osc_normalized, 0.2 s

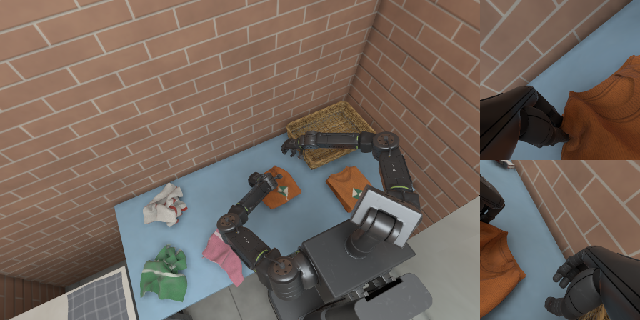R 614 -133 132, 0 1 -100, 86 50 0, 22, tips 12 22 104, 18 57 105, 3 56 105, -10 57 102, -23 58 92. L 577 61 36, 0 0 -100, -98 -21 0, 0, tips 8 -34 105, 16 -43 105, 4 -39 105, -10 -38 102, -23 -40 92. Base. Camera -13 329 1328, 50 -16 -85, -41 -91 -7

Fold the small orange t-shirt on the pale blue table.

[0.000, 0.000, 0.000, 0.000, 0.000, 0.000, 0.45, 0.000, 0.000, 0.000, 0.000, 0.000, 0.000, 0.000, 0.000, 0.000, 0.000, 0.000, 0.000, 0.000, 0.000, 0.000, 0.039, 0.003, 0.022, -0.005, 0.051, -0.042, 1.00, 0.000, 0.000, 0.000, 0.000, 0.000, 0.000, 0.000, 0.000, 0.000, 0.000, 0.000, 0.000, 0.000, 0.000, 0.000, 0.000, 0.000, 0.000]
